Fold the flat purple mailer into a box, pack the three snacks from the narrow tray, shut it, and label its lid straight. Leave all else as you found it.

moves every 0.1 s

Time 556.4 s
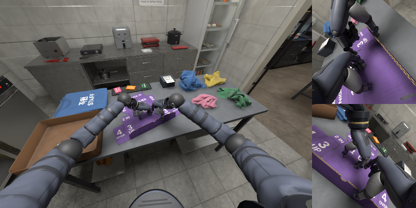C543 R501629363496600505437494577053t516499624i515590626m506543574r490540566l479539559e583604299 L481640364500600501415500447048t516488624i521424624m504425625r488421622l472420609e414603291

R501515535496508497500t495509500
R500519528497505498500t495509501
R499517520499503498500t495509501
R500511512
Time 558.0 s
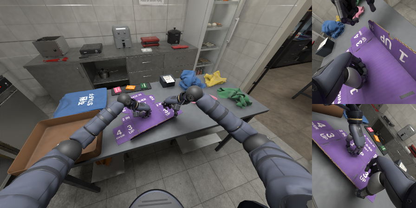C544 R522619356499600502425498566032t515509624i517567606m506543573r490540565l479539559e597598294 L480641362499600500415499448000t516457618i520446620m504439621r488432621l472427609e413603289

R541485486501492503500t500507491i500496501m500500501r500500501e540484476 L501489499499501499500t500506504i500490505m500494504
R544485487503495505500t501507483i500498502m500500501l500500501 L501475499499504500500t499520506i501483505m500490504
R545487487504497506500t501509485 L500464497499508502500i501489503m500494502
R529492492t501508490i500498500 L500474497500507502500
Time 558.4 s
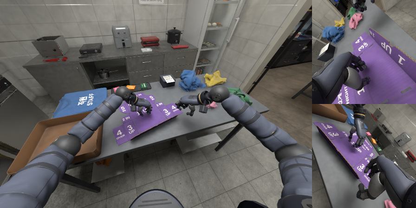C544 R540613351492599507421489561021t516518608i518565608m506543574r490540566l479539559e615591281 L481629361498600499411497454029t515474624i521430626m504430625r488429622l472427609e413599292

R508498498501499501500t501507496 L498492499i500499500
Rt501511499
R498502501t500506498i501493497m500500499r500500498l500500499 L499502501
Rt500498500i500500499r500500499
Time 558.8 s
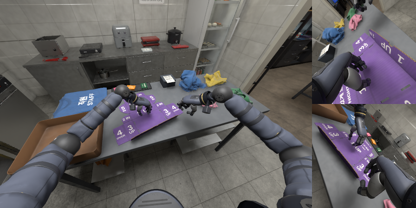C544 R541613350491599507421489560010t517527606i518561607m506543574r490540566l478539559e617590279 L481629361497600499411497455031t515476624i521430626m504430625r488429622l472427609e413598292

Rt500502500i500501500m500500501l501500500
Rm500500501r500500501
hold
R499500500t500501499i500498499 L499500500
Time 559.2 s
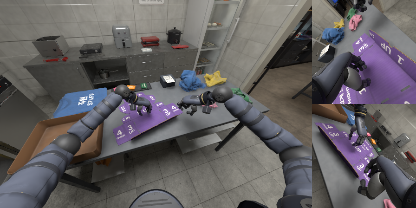C544 R540613350491599507421489560010t517529606i518564608m506543574r490540566l479539559e617590279 L481629361497600499411497455031t515476624i521430626m504430625r488429622l472427609e413598292

R503498498t500499500i499500500 L499497500500501500500
R507496495501500501500t501501500i500500501 L499494500499503501500
R520493492502500503500i500501501 L501487497499507502500
R536489490504499506500t500501500 L504479494499513502500
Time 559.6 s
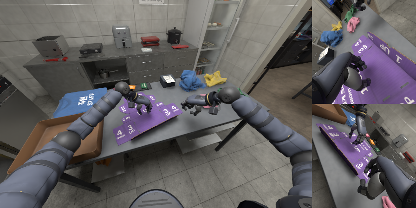C544 R547610348488599509421485560009t518530606i518564608m506543574r490540566l479539559e621588275 L481624360496600498407495463032t515476624i521430626m504430625r488429622l472427609e413596294

R546487488505498507500 L508481492500517503500
R547487488505498507500 L511491490501518503500
R533491493504499505500 L512499490500518503500
R512496498 L511501491500518502500
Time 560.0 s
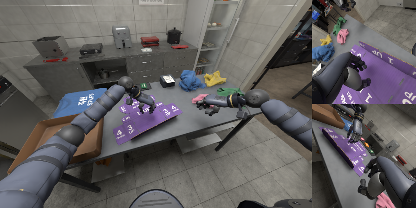C544 R563606345479597516422474557009t517530606i518564608m506543574r490540566l479539559e632576259 L485621357491600501401491490032t515476624i521430626m504430625r488429622l472427609e416592298

L511501492500518502500
L511501492501518503500
L512500491501518503500
L512500490500518502500
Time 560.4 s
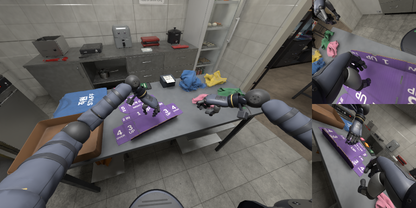C544 R563606345479597515422474557009t517530606i518564608m506543574r490540566l479539559e632576258 L490621353488599505402487517032t515476624i521430626m504430625r488429622l472427609e422590301

L511499491500518502500
L510500491501518503500
L511500491501518503500
L512500491500518502500
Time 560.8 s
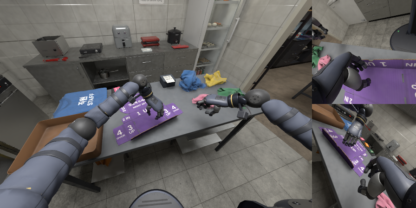C544 R563606344480597515422474557009t517530606i518564608m506543574r490540566l479539559e633576258 L495621349486599510412483544032t515476624i521430626m504430625r488429622l472427609e428588304

L511500491500518502500
L511500491501518503500e510486507
L511500491501518503500e510484508
L510500491500518503500e512486507
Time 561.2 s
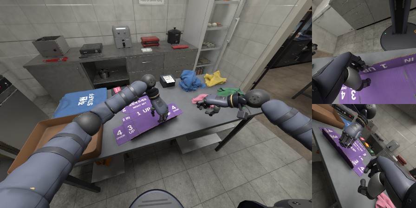C544 R563606345480597515422474557009t517530606i518564608m506543574r490540566l479539559e632576258 L500621345486598515428480566032t515476624i521430626m504430625r488429622l472427609e434583307

L511500490500518502500e512486507
L512499491501518502500e513488505
L511500491501518503500e516491504
L512500490500518503500e515489503
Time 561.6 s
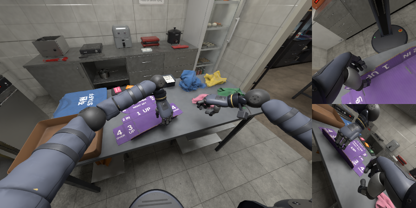C544 R563606345480597515422474557009t517530606i518564608m506543574r490540566l479539559e632576258 L505621341487597519450476583032t515476624i521430626m504430625r488429622l472427609e440577309

L508500493500512501500e509488504
L503500497500505500500
hold
hold
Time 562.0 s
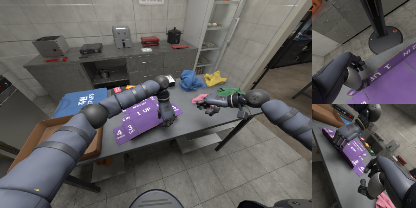C544 R563606345480597515422474557009t517530606i518564608m506543574r490540566l479539559e633576258 L507621340488597521457476587032t515476624i521430626m504430625r488429622l472427609e442574310

hold
hold
R500500499
R500499498
R500498496
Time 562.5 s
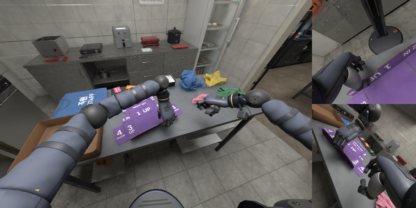C544 R563606344479597515422474557009t517530606i518564608m506543574r490540566l479539559e633575258 L507621340488597521457476587032t515476624i521430626m504430625r488429622l472427609e442574310

hold
hold
hold
L499507502t500496500i500504500m500504500r500504500l500503500
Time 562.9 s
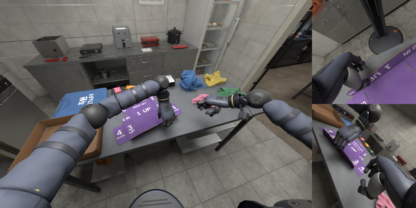C544 R563605343480597515422474557009t517530606i518564608m506543574r490540566l479539559e633574257 L507621340488597521457476587032t515476624i521430626m504430625r488429622l472427609e442574310

L498514503t500495500i500506500m500505500r500505500l500505500
L499517502t500495500i500506500m500506500r500505500l500505500
L499516502t500496500i500506500m500506500r500505500l500505500
L498516503t500496500i500506500m500506500r500505500l500505500
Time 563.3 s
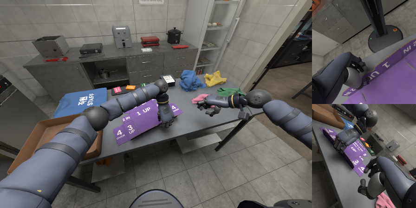C544 R563605343480597515422474557009t517530606i518564608m506543574r490540566l479539559e633574257 L506627341488597520457476587020t515471624i521436626m504436626r488435622l472433609e443577309

L499515503t500496500i500506500m500506500r500505500l500505500
L499509502501500500500t500496500i500506500m500506500r500505500l500505500
L499503500t500496500i500506500m500506500r500505500l500505500
Lt500496500i500507500m500506500r500505500l500505500
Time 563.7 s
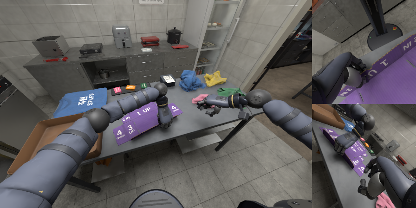C544 R563605343479597515422474557009t517530606i518564608m506543574r490540566l479539559e633574257 L506632342488597521457476587008t516467624i521444626m504443626r488441622l472439609e443579308

Lt499496500i500506499m500506499r500505500l500505500
Lt499495500r500506500l500505500
Lt500495500l500505500
Lt501490497i499507498m500502499r500507500l500508500
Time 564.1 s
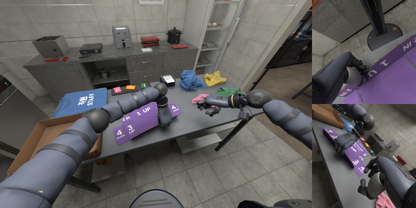C544 R563605343479597515422474557009t517530606i518564608m506543574r490540566l479539559e633574257 L506632342488597521457475587000t515463625i521448626m504449625r487448622l472445609e443579308

Lt502481492i499513495m500505497
Lt503473487i498518492m501507496
Lm501507496r501505497
Lt503473488m501507497r501506497l501501499
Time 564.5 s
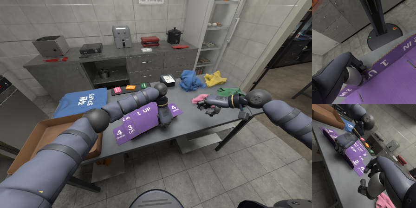C544 R563605343479597515422474557009t517530606i518564608m506543574r490540566l479539559e633574257 L506632342488597521457475587000t516462624i522449626m505450624r487451623l472451609e443579308

Li497517493
Lr501504498
L503500498500499500500t503473487i497517492r501505498
L507500496500497500500
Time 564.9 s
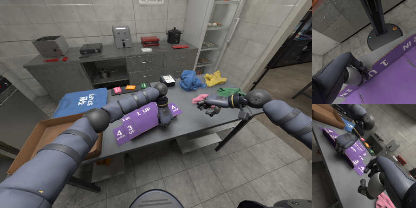C544 R563605343479597515422474557009t517530606i518564608m506543574r490540566l479539559e633574257 L506632342487597521457475587000t516462624i522450626m505450625r487452622l472451609e443579308

L513500494500494500500
L519499493500490500500e508495502
L524499492500487500500e509489503
L527499491500485500500e510488503
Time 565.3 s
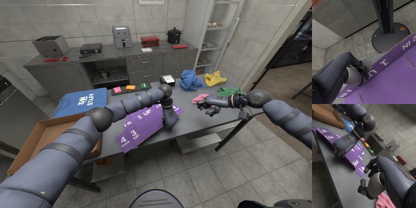C544 R563605343480597515422474557009t517530606i518564608m506543574r490540566l479539559e633574257 L514632339484597519445475580000t516462624i522449626m505450625r487452622l473451609e447577309

L529500490500484499500e510493501
L529500489500484499500
L527499490500484499500
L526500491500484499500
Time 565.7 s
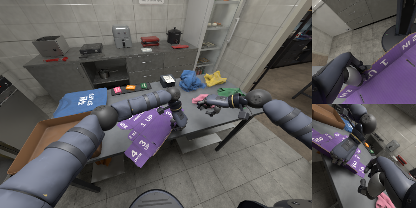C544 R563605343479597515422474557009t517530606i518564608m506543574r490540566l479539559e633574257 L527632334480597514427476564000t516462624i522449626m505450625r487452622l473451609e452576309

L523500495500484500500
L520500498500484500500r502505497
L516500504501484500500
L511499508501484499500
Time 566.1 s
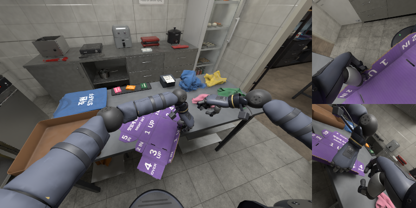C544 R563605343479597515422474557009t517530606i518564608m506543574r490540566l479539559e633574257 L536632333477597509414475544000t516462624i522449626m505450625r487452622l473451608e457576308

L506499514501484499500
L503500518500484500500
L500500520500484500500e503494501
L499500520501484500500
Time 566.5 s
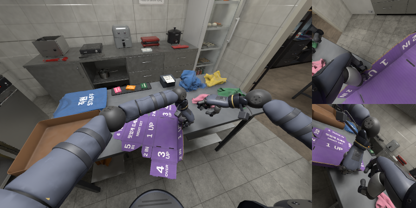C544 R563605343480597515422474557009t517530606i518564608m506543574r490540566l479539559e633574257 L538632340475597503405475522000t516462624i522449626m505450625r488452622l473451608e459575308

L497499520501485500500
L496500519500485499500
L495500519500484499500
L494500519501484500500
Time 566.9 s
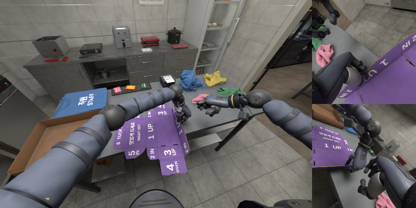C544 R563605343480597515422474557009t517530606i518564608m506543574r490540566l479539559e633574257 L536632349476597496403476498000t516462624i522449626m505450625r488452622l473451608e460574308

L493499519501484500500
L492500519500484500500
L490500518500484500500
L489500517501484500500
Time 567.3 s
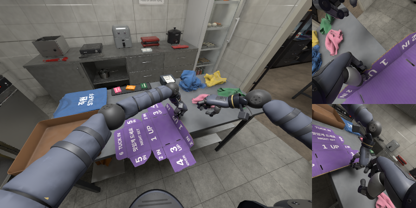C544 R563605343479597515422474557009t517530606i518564608m506543574r490540566l479539559e633574257 L532632357477597490406475474000t516462624i522449626m505450625r488452622l473451608e459573309

L488499517501484500500
L488499516500484500500
L487500515501484500500e492495503
L486500514501484500500
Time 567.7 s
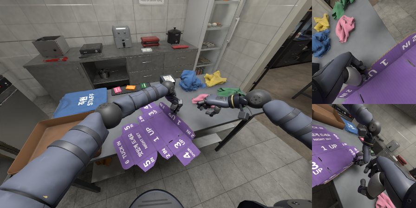C544 R563605343479597515422474557009t517530606i518564608m506543574r490540566l479539559e633574257 L527632364480597486416476452000t516462624i522449626m505450625r488452622l473451608e456572309

L484500513500484500500
L484500512500484500500
L483500511500484500500
L483500510501485500500
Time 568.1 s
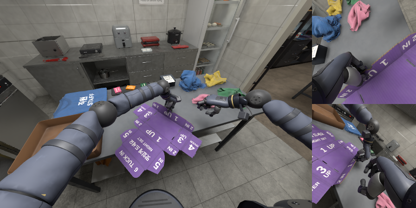C544 R563605343479597515422474557009t517530606i518564608m506543574r490540566l479539559e633575257 L520632369484597481430475433000t516462624i522449626m505450625r488452622l473451608e451571310

L482499509501484500500
L481499508500484500500
L480500507500484500500
L481500506500484500500
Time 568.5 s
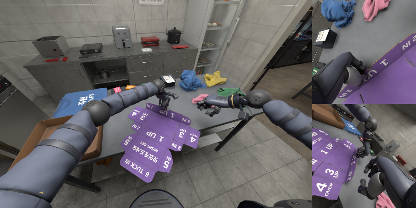C544 R563605343479597515422474557009t517530606i518564608m506543574r490540566l479539559e633575257 L512632373489597478448476418000t516462624i522449626m505450625r488452622l473451609e445571311

L480500505500484500500
L480500503500484501500t502473488
L480500501500484501500
L480500501500484500500
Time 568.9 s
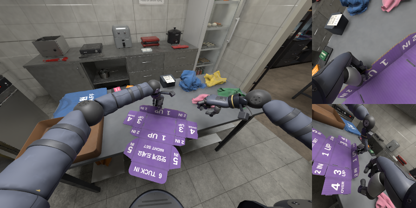C544 R563605343479597515422474557009t517530606i518564608m506543574r490540566l479539559e633575257 L503632374495597476470475408000t516462624i522449626m505450625r488452622l473451609e438571311

L480500500500484500500
L481500498500485500500
L484500497500488500500
L488500498500491500500
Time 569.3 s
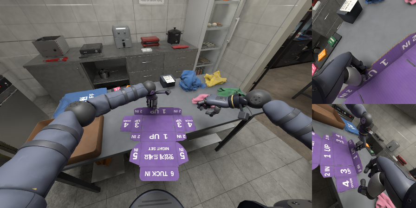C544 R563605343479597515422474557009t517530606i518564608m506543574r490540566l479539559e633575257 L495632374500597476491476403000t516462624i522449626m505450625r488452622l473451608e431571310

L494500499500495500500
hold
hold
Lt501479491i498513494m500504498r501504498
Lt500493498i499505499m500501500r500501499
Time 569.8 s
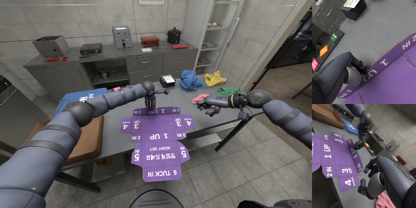C544 R563605343479597515422474557009t517530606i518564608m506543574r490540566l479539559e633575257 L494632373502597475495476403000t516462624i523449626m505450625r488452622l473451608e430571309

Lt500501500i500499500m500499500r500499500l500499500
Lt500502500i499498500m500498500r500498500l500498500
Lt500503500i500496500m500496500r500496500l500496500
Lt500503499i500493501m500495500r500495500l499495500
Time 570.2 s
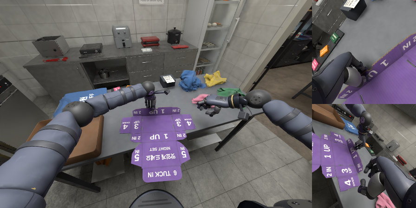C544 R563605343479597515422474557009t517530606i518564608m506543574r490540566l479539559e633575257 L494632373502597475495476403003t516466625i522449626m505447625r488449622l473449608e430571309

Lt500510499i500483499m500486500r500487500l499485501
Lt499519499i500473497m500481500r500477501l499480501
Lt499514500i499480498r500480500l500480501
Lt499507500m499489500r500488500
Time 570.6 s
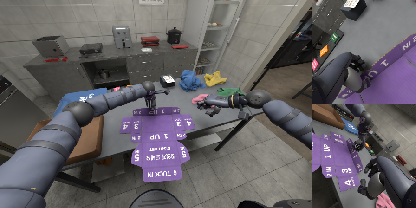C544 R563605343479597515422474557009t517530606i518564608m506543574r490540566l479539559e633575257 L494632373501597476495476403040t515482624i521425624m505429625r488428622l472427610e430571310

Lr500495499l501493500
hold
hold
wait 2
L500499500
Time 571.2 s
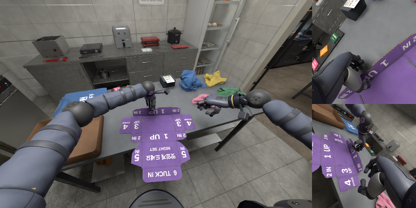C544 R563605343479597515422474557009t517530606i518564608m506543574r490540566l479539559e633575257 L494632373501597476495476403042t515482624i521424625m504425625r488424621l473423610e430571310

L500497500
L500492502
L499488503
L499483504
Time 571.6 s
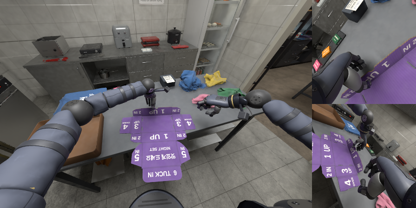C544 R563605343479597515422474557009t517530606i518564608m506543574r490540566l479539559e633575257 L494628374502597476495476403042t515482624i521424625m504425625r488424621l473423610e430570310

L499478505
L500474506
L500476506e503485503
L500485504
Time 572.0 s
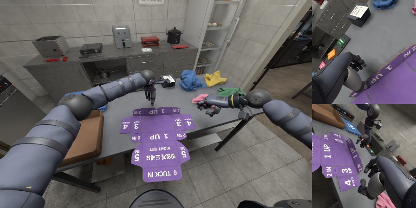C544 R563605343479597515422474557009t517530606i518564608m506543574r490540566l479539559e633574257 L494617377502597476495476403042t515482624i521424625m504425625r488424621l473423610e431564311

hold
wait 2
Lt500501501i500499501
Lt500507502i499491502m500509497r500506498l500501499
Lt500518502i497483502m501522480r501522487l502515496
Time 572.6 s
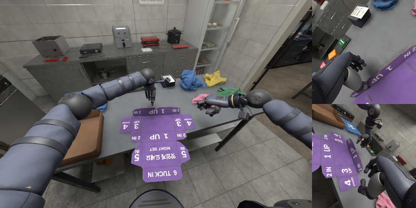C544 R563605343479597515422474557009t517530606i518564608m506543574r490540566l479539559e633574257 L494617377502597476495476403046t515486625i520419627m504430623r488428620l473424609e431563311

Lt500524499i495475498m502529461r502533467l505532482
Lt500523497i495479497m502521455r502529453l506536461
Lm501508471r502513460l504522456
Lm501502487r501502477l502507472
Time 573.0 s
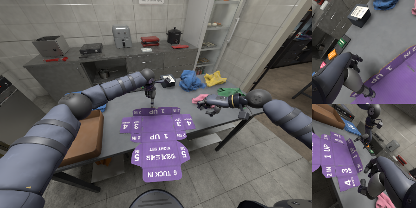C544 R563605343480597515422474557009t517530606i518564608m506543574r490540566l479539559e633574257 L494617377502597476495476403070t515510623i515395624m506456577r490460571l479462567e431563311

Lm500500496l500500490
Li500499500l501500498
Lm500500499r500500498l500500498
Lr500500499
Ll500500498
hold
hold
Ll500499499
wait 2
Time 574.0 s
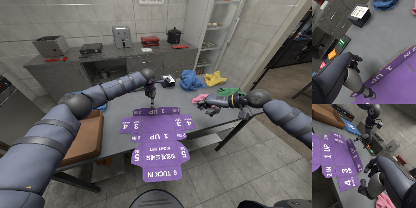C544 R563605343479597515422474557009t517530606i518564608m506543574r490540566l479539559e633574257 L494617377502597476495476403071t515512623i515394624m506456574r490460566l479461560e431563311

hold
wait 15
L496502496501507500500t500491501i500504501
L492504491502514499500t501484501i500512502
L490505490502517498500t500484497
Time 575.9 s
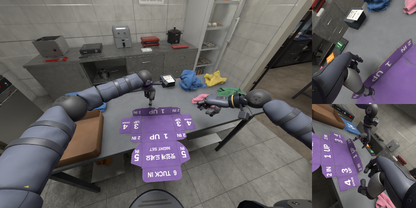C544 R563605343479597515422474557009t517530606i518564608m506543574r490540566l479539559e633574257 L491618375499597478482478404056t515501624i515402625m506456574r490460566l479461560e427564310

R499501498500499501500 L490505490502517498500t500487491i500514495
R500514488502497504500e506487486 L491505491502516498500t501487483i500511491
R501527476504496506500e510474476 L493504492502515498500t501490486i500513484
R502531473504495507500e509473478 L494504492502514498500t500495491
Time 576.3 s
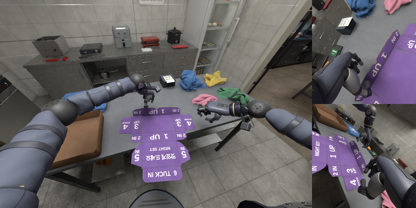C544 R562613337472595517421467552009t517530606i518564608m506543574r490540566l479539559e635569251 L488620371497598481458482411032t516485608i515419613m506456574r490460566l479461560e418567307

R501528475504495507500e505479486 L494504492502513498500t499498497
R500527478504496506500e502494487 L493504494501512498500t500499499i500500501
R500531476504495507500e498521479 L493504494501513499500t500496499i500503500m500500498r500500498l500500499
R501534472504495508500e493542467 L493504492502515499500t500499500i500501499m500500499r499500500
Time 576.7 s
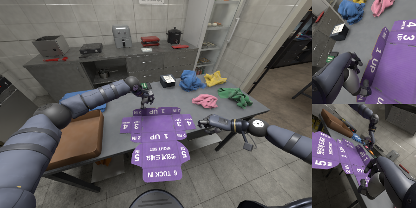C544 R563626326461590521422456544009t517530606i518564608m506543574r490540566l479539559e637568243 L485622368495599485441485421028t516482606i515422610m506456574r490460565l479461559e413569305

R502536469504494508500e487550462 L493504491502516498500t500497500i500503498m500500499r500500499
R501539468505494509500e481550463 L492504491502516498500t500502501i500499498m500500501r500500501
R498542471505495510500 L491505491502517498500t500502500l501500501
R495545476505495510500 L491505491502517498500
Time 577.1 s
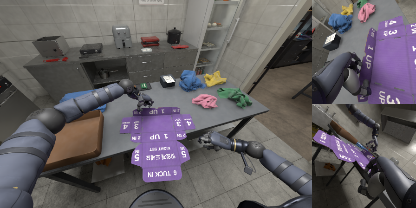C544 R562643314447581524426441534009t517530606i518564608m506543574r490540566l479539559e629590227 L481625364495599490422490438029t516483607i516422608m506456574r490460566l479461560e407572302

R493546482505496510500 L491505492502517498500
R491547486505497511500e467543493 L491505492502517498500
R485546489505498511500e467540499 L491505491502517498500
R478542492505500510500e466536502 L491505491502517498500
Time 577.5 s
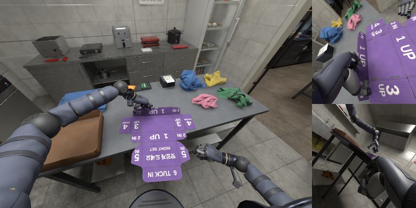C544 R556663308433568528437427526009t517530606i518564608m506543574r490540566l479539559e613610223 L477626361496600495408494460030t516484607i516422608m506456574r490460566l479461560e403575299

R468530495503502507500 L490505491502517498500
R458515498501504503500 L490505490502518498500
R453506500500505501500 L491510490502517498500
R451502502500506500500e479512492 L491516491502515498500
